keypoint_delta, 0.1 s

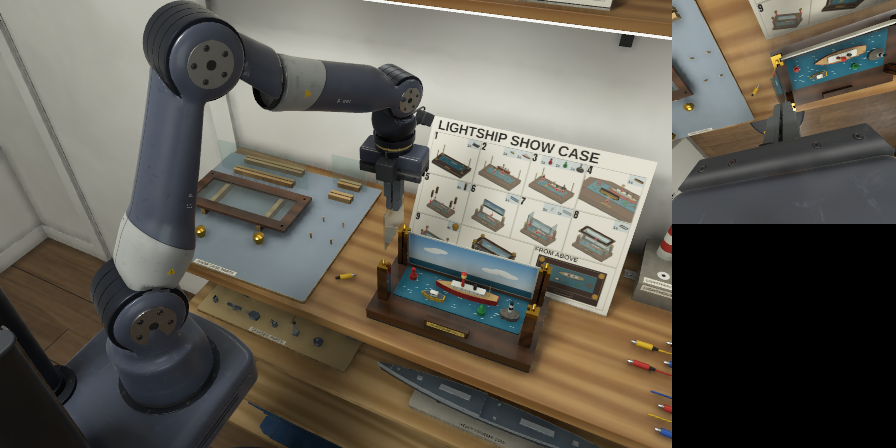R 65 650 797, 0 100 0, 90 0 -44, 2. Base. Camera 877, -4 66 75, 100 6 0

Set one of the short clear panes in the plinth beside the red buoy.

R502506500503500497495500501
